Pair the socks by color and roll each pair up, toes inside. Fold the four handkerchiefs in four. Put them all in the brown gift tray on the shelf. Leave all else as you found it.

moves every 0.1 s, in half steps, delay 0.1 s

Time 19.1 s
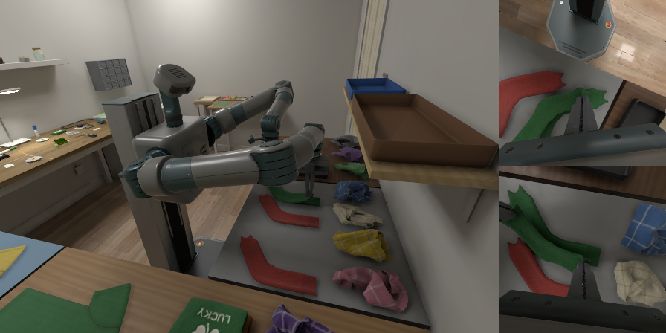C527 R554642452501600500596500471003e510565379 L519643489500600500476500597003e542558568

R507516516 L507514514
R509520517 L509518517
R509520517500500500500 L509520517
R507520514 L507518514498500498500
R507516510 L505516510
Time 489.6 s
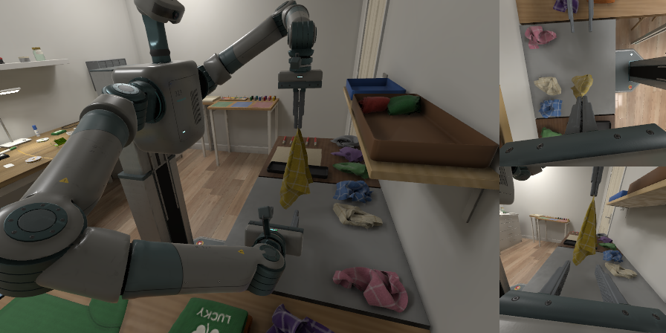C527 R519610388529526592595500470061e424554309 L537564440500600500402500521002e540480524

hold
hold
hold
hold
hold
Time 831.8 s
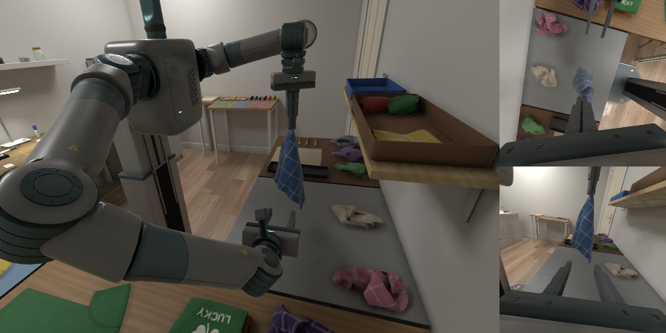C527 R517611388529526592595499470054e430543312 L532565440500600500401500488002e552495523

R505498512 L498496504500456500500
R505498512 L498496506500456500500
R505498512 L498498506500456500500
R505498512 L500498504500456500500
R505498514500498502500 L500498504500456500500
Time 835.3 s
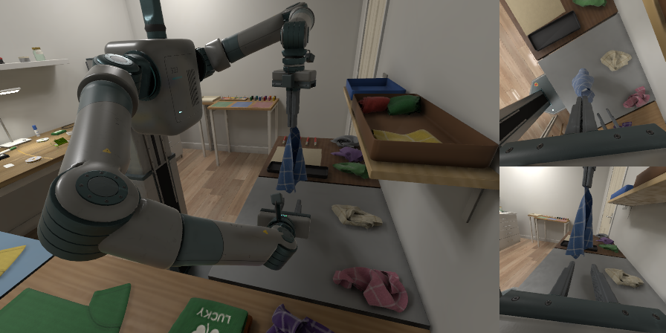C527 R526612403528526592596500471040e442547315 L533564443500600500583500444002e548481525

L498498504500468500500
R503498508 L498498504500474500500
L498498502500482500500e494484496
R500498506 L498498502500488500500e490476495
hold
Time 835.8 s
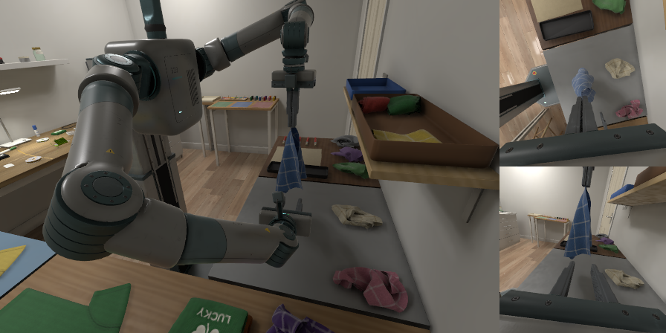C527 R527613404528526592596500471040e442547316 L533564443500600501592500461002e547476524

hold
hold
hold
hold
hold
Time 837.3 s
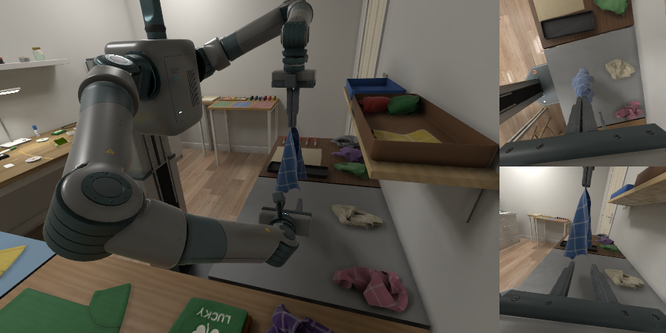C527 R527613404528526592596500471040e442547316 L533564443500600501592500462002e546475524

hold
hold
hold
hold
hold
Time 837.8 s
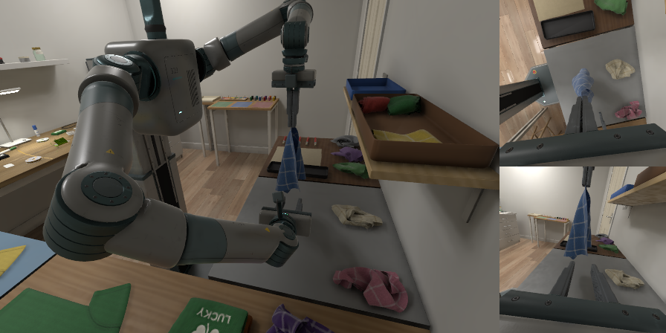C527 R527613404528526592596500471040e442547316 L533564443500600501592500462002e546475524

hold
hold
hold
hold
hold
hold
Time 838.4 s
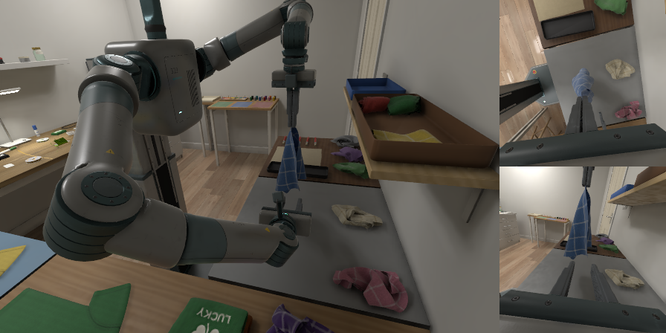C527 R527613404528526592596500471040e442547316 L533564443500600501592500462002e546475524

hold
hold
hold
hold
hold
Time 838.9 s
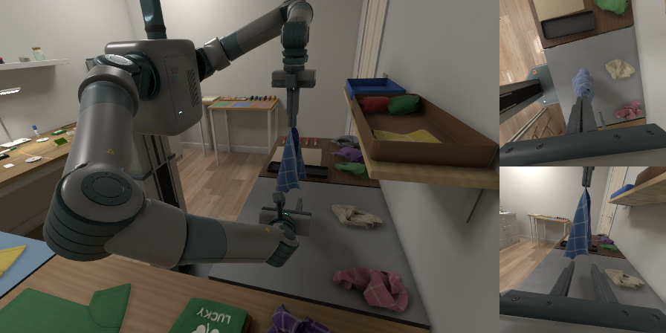C527 R527613404528526592596500471040e442547316 L533564443500600501592500462002e546475524

hold
hold
hold
hold
hold
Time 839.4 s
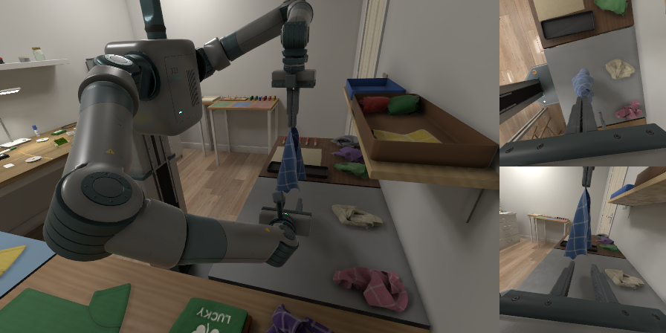C527 R527613404528526592596500471040e442547316 L533564443500600501592500462002e546475524

hold
hold
hold
hold
hold
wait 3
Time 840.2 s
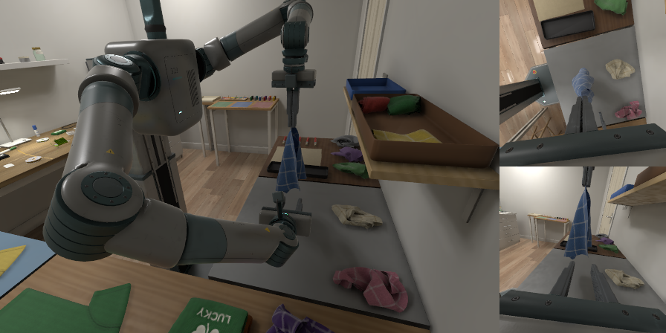C527 R527613404528526592596500471040e442547316 L533564443500600501592500462002e546475524

hold
hold
hold
hold
hold
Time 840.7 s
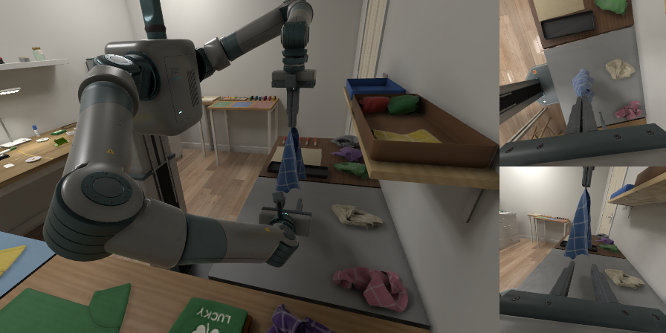C527 R527613404528526592596500471040e442547316 L533564443500600501592500462002e546475524

hold
hold
hold
hold
hold
hold
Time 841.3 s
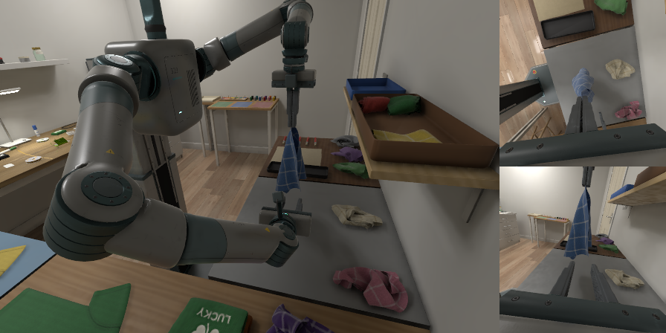C527 R527613404528526592596500471040e442547316 L533564443500600501592500462002e546475524

hold
hold
hold
hold
hold
hold
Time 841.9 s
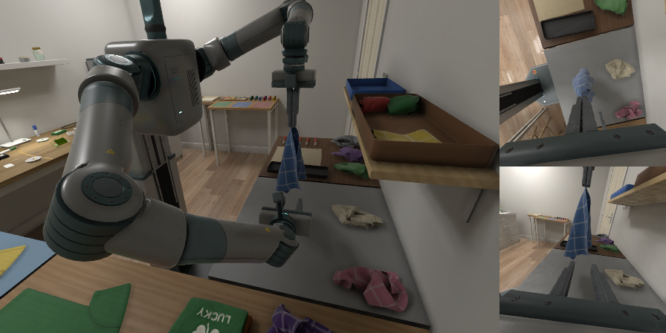C527 R527613404528526592596500471040e442547316 L533564443500600501592500462002e546475524

hold
hold
hold
hold
hold
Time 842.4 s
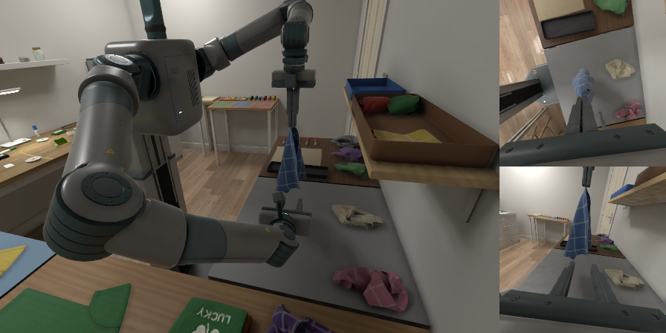C527 R527613404528526592596500471040e442547316 L533564443500600501592500462002e546475524

hold
hold
hold
hold
hold
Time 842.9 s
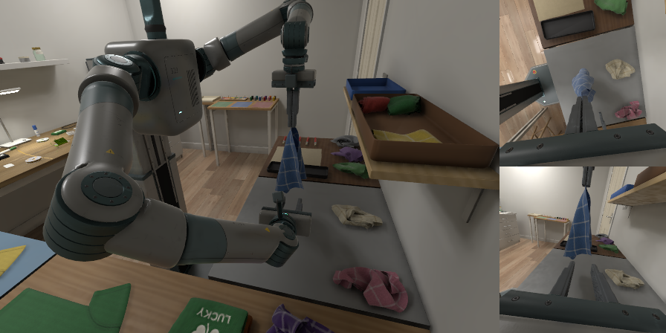C527 R527613404528526592596500471040e442547316 L533564443500600501592500462002e546475524

hold
hold
hold
hold
hold
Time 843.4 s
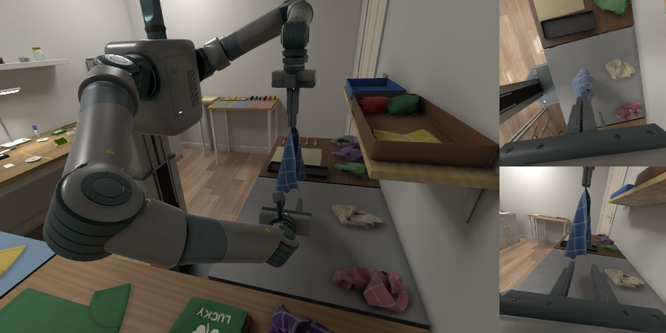C527 R527613404528526592596500471040e442547316 L533564443500600501592500462002e546475524

hold
hold
hold
hold
hold
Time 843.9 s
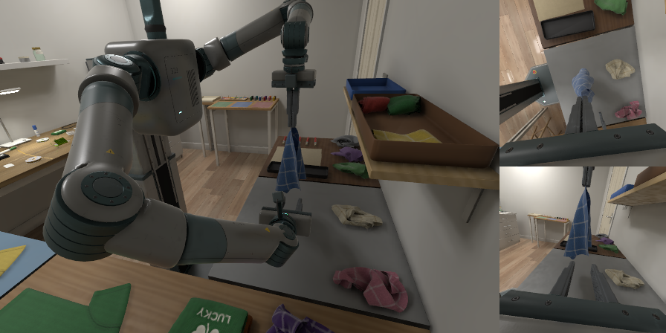C527 R527613404528526592596500471040e442547316 L533564443500600501592500462002e546475524

hold
hold
hold
hold
hold
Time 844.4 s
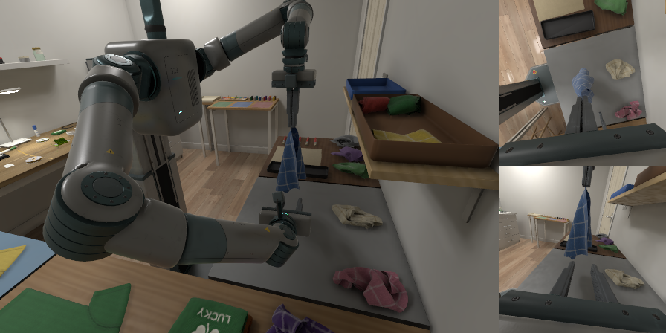C527 R527613404528526592596500471040e442547316 L533564443500600501592500462002e546475524

hold
hold
hold
hold
hold
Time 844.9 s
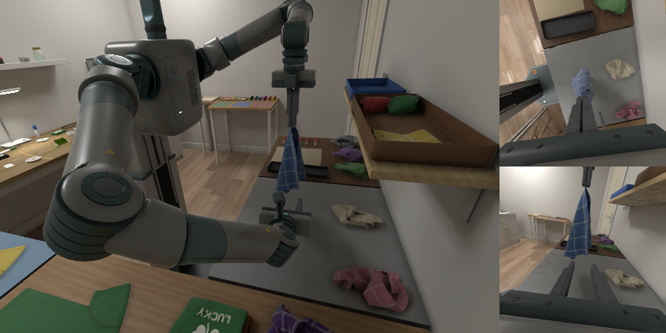C527 R527613404528526592596500471040e442547316 L533564443500600501592500462002e546475524

hold
hold
hold
hold
hold
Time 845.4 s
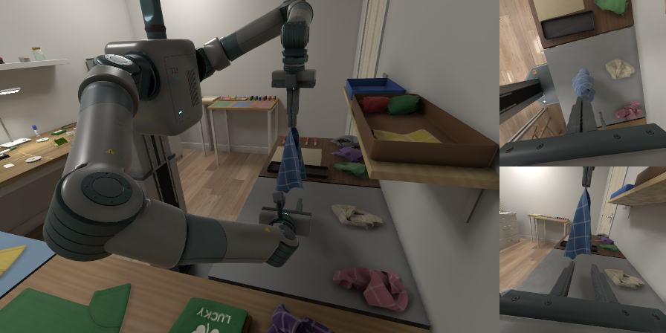C527 R527613404528526592596500471040e442547316 L533564443500600501592500462002e546475524

hold
hold
hold
hold
hold
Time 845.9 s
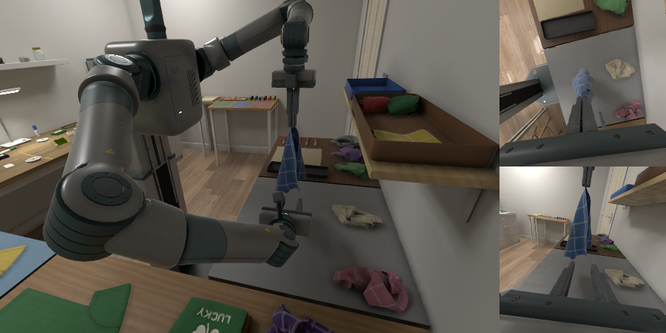C527 R527613404528526592596500471040e442547316 L533564443500600501592500462002e546475524

hold
hold
hold
hold
hold
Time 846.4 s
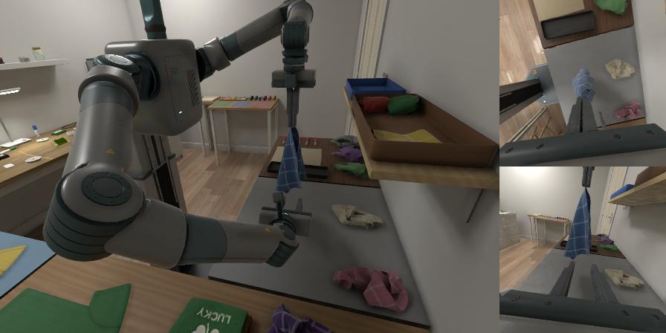C527 R527613404528526592596500471040e442547316 L533564443500600501592500462002e546475524

hold
hold
hold
hold
hold
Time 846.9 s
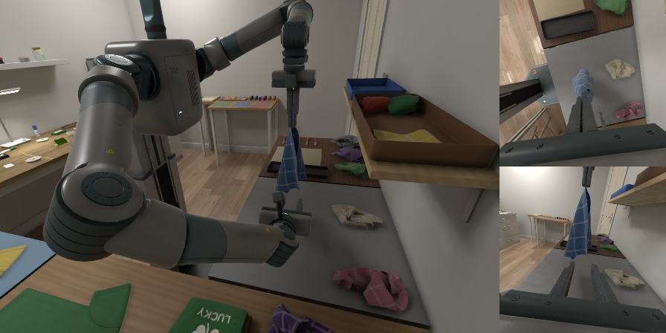C527 R527613404528526592596500471040e442547316 L533564443500600501592500462002e546475524

hold
hold
hold
hold
hold
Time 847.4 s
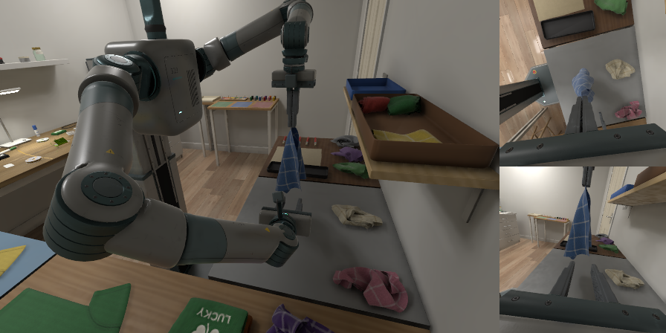C527 R527613404528526592596500471040e442547316 L533564443500600501592500462002e546475524

hold
hold
hold
hold
hold
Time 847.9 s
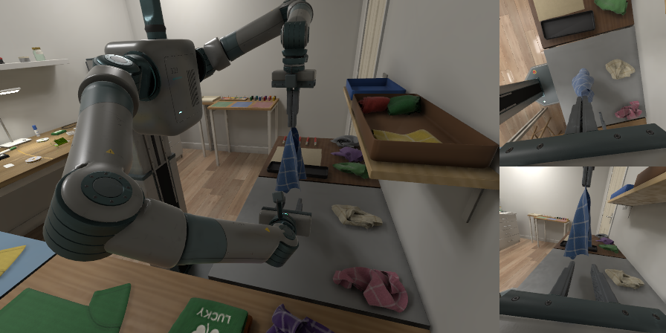C527 R527613404528526592596500471040e442547316 L533564443500600501592500462002e546475524

hold
hold
hold
hold
hold
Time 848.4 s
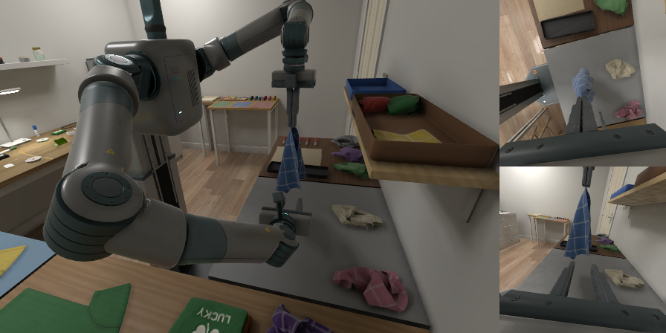C527 R527613404528526592596500471040e442547316 L533564443500600501592500462002e546475524

hold
hold
hold
hold
hold
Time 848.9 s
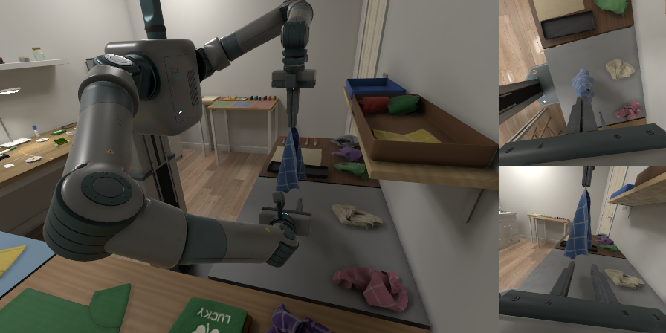C527 R527613404528526592596500471040e442547316 L533564443500600501592500462002e546475524

hold
hold
hold
hold
hold
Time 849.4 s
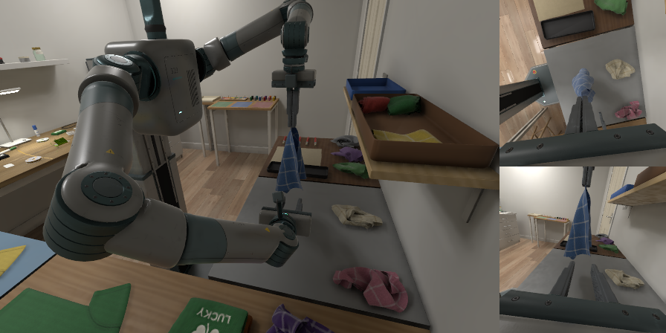C527 R527613404528526592596500471040e442547316 L533564443500600501592500462002e546475524

hold
hold
hold
hold
hold
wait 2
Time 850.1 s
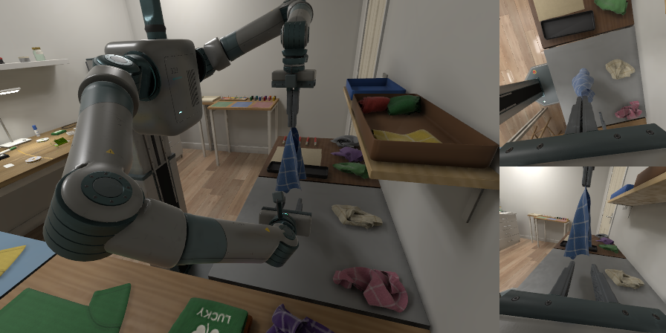C527 R527613404528526592596500471040e442547316 L533564443500600501592500462002e546475524

hold
hold
hold
hold
hold
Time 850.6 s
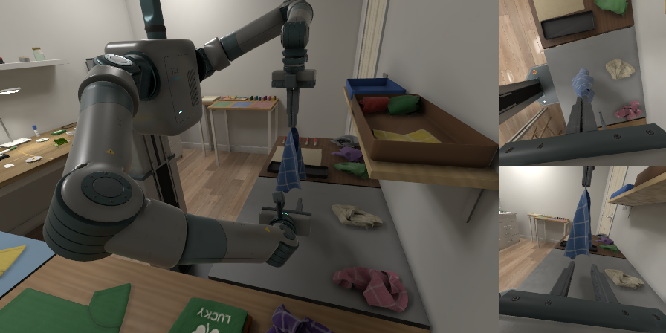C527 R527613404528526592596500471040e442547316 L533564443500600501592500462002e546475524

hold
hold
hold
hold
hold
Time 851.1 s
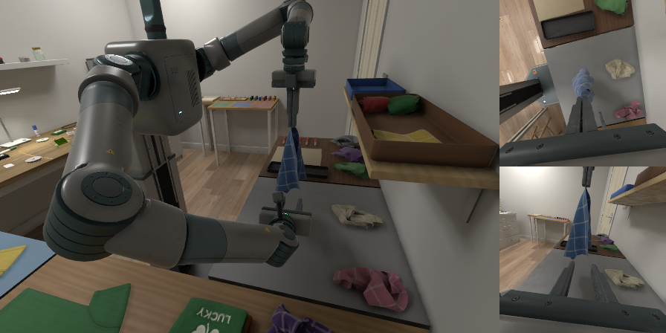C527 R527613404528526592596500471040e442547316 L533564443500600501592500462002e546475524

hold
hold
hold
hold
hold
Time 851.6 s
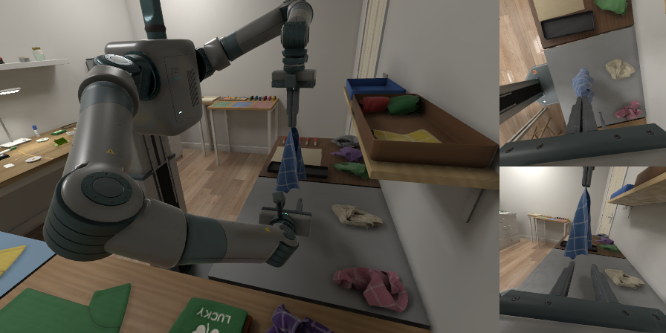C527 R527613404528526592596500471040e442547316 L533564443500600501592500462002e546475524

hold
hold
hold
hold
hold
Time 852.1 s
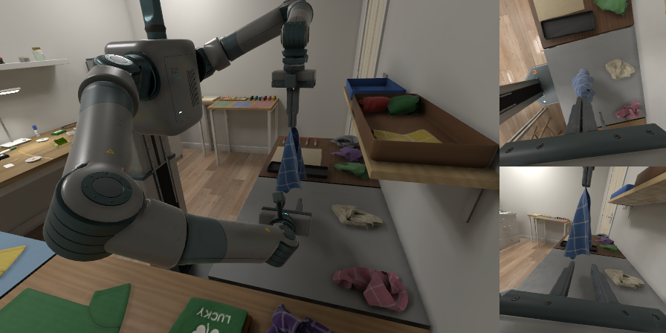C527 R527613404528526592596500471040e442547316 L533564443500600501592500462002e546475524

hold
hold
hold
hold
hold
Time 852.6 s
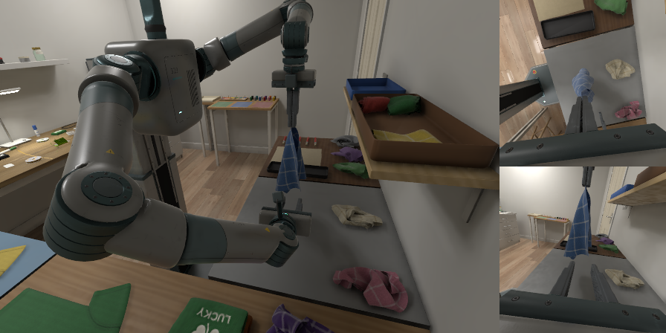C527 R527613404528526592596500471040e442547316 L533564443500600501592500462002e546475524

hold
hold
hold
hold
hold
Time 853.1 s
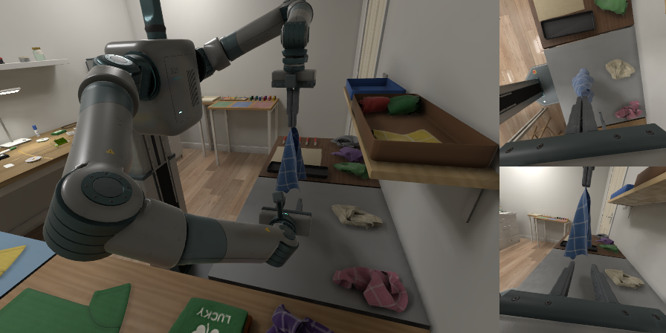C527 R527613404528526592596500471040e442547316 L533564443500600501592500462002e546475524

hold
hold
hold
hold
hold
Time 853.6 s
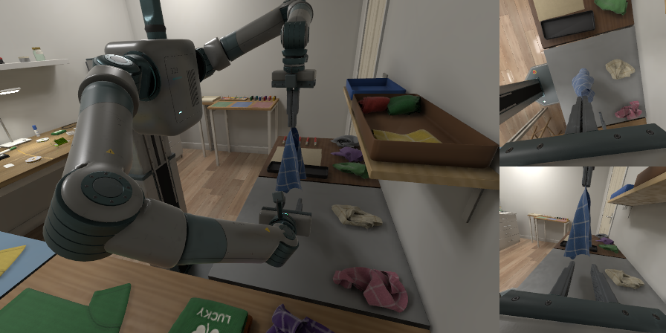C527 R527613404528526592596500471040e442547316 L533564443500600501592500462002e546475524

hold
hold
hold
hold
hold
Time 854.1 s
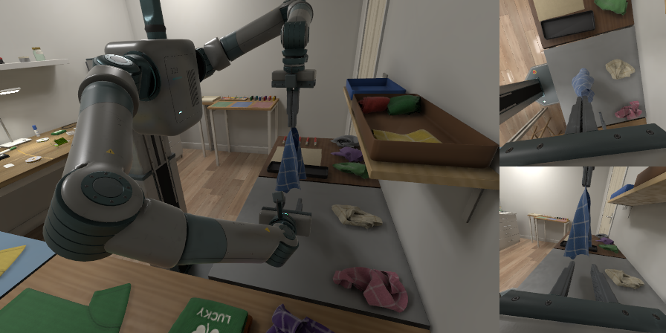C527 R527613404528526592596500471040e442547316 L533564443500600501592500462002e546475524

hold
hold
hold
hold
hold
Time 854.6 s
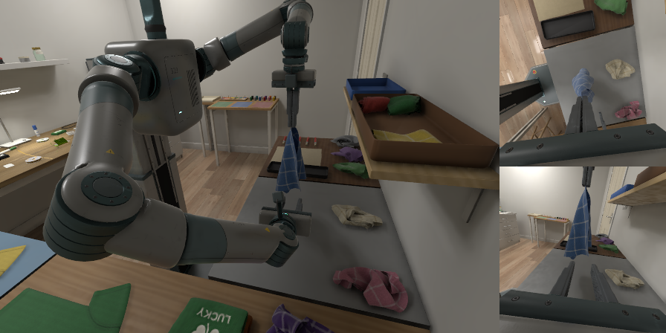C527 R527613404528526592596500471040e442547316 L533564443500600501592500462002e546475524

hold
hold
hold
hold
hold
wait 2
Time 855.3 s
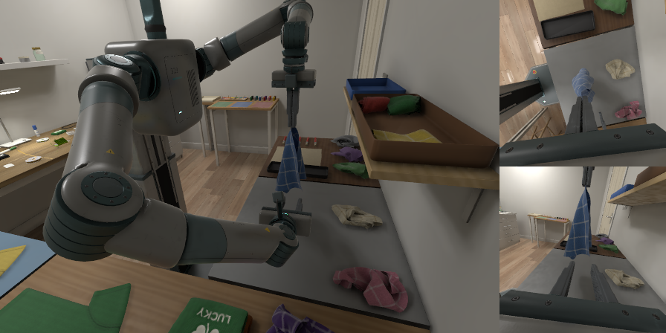C527 R527613404528526592596500471040e442547316 L533564443500600501592500462002e546475524

hold
hold
hold
hold
hold
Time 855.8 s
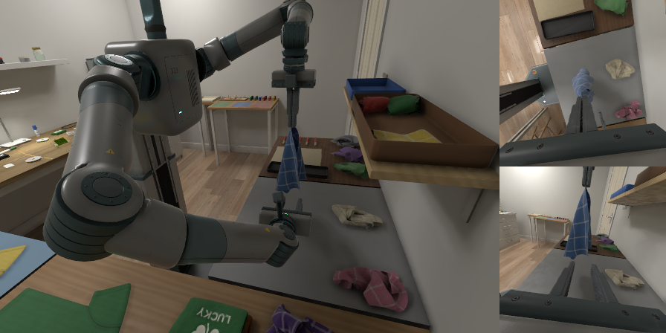C527 R527613404528526592596500471040e442547316 L533564443500600501592500462002e546475524

hold
hold
hold
hold
hold
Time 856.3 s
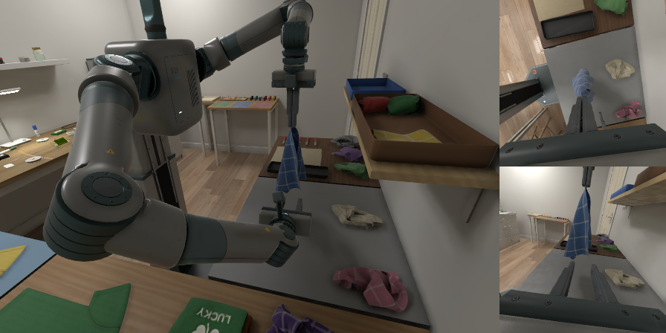C527 R527613404528526592596500471040e442547316 L533564443500600501592500462002e546475524

hold
hold
hold
R503500508500498500497
R509500515500494500500
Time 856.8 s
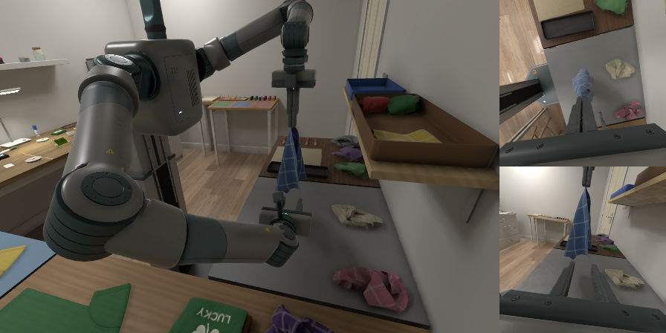C527 R527613404528526592596500471039e443547316 L533564443500600501592500462002e546475524

R518500527500490500500
R525500536500486500500
R527502542500484500500
R529502544500482500500
R529502544500482500500
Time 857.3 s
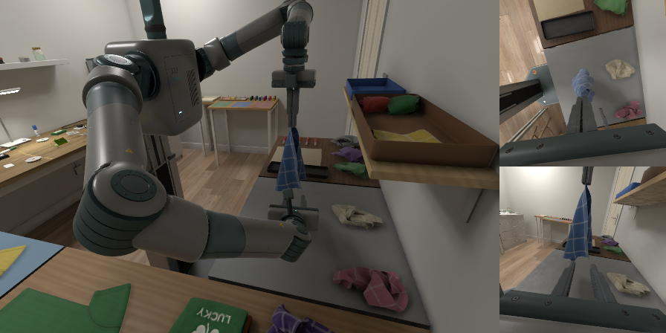C527 R532613411520526595598500480037e454550321 L533564443500600501592500462002e546475524

R527500544500482500500
R525502544500484500500e567506539
R521502545500488500497
R515506543
R507506544498496500500
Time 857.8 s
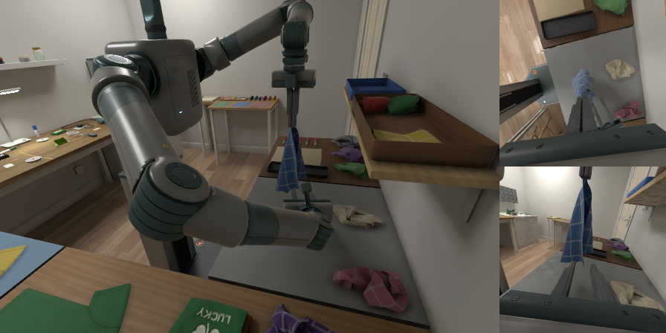C527 R538614420508525596600500492034e466551328 L533564443500600501592500462002e546475524

R503508542
R503508542500500500493
R503508538
R500508534500500498487
R500504524
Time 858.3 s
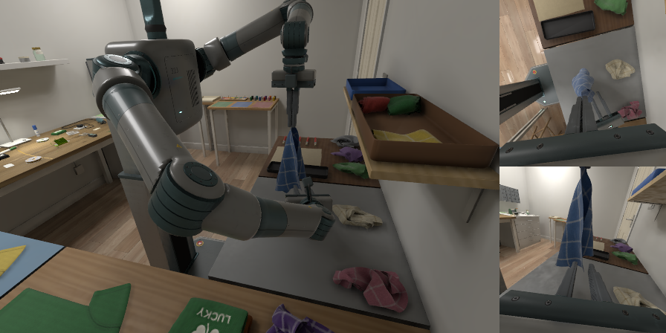C527 R539616428507525596600501493027e469554331 L533564443500600501592500462002e546475524

R499500514
R498498506
hold
hold
R498498502500500500495
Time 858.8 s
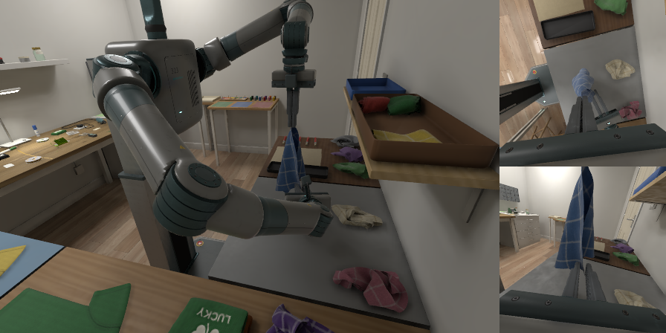C527 R539617431507526596600500493014e470555332 L533564443500600501592500462002e546475524

hold
hold
hold
hold
hold
